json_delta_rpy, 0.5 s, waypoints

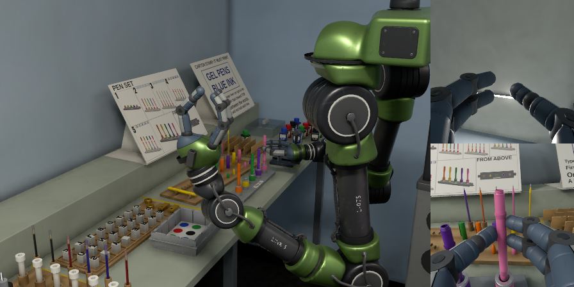R 594 -457 965, 99 13 1, 13 -99 3, 7, tips 0 -13 146, 12 12 147, -12 11 147. L 277 386 1348, -22 2 98, 95 23 21, 16, tips 0 17 145, 12 -16 146, -12 -16 147. Base. Camera -247 1141 1545, 53 -79 -30, -83 -56 0

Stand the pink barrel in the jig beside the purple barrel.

{"right": {"position": {"x": -0.8, "y": -0.6, "z": -10.4}, "rotation": {"roll": -0.5, "pitch": 0.2, "yaw": 0.0}, "grip": 0.00, "thumb": {"thumb_x": 0.0, "thumb_y": 4.1, "thumb_z": -1.6}, "index": {"index_x": 0.0, "index_y": -2.9, "index_z": -0.9}, "middle": {"middle_x": 0.0, "middle_y": -2.7, "middle_z": -0.7}}, "left": {"position": {"x": -0.1, "y": -0.1, "z": 0.0}, "rotation": {"roll": -0.1, "pitch": 0.0, "yaw": 0.0}, "thumb": {"thumb_x": 0.0, "thumb_y": 0.2, "thumb_z": 0.1}, "index": {"index_x": 0.0, "index_y": -0.3, "index_z": 0.1}, "middle": {"middle_x": 0.0, "middle_y": -0.3, "middle_z": 0.1}}, "base": {"forward": 0.0, "left": 0.1, "turn_left": 0.0}}
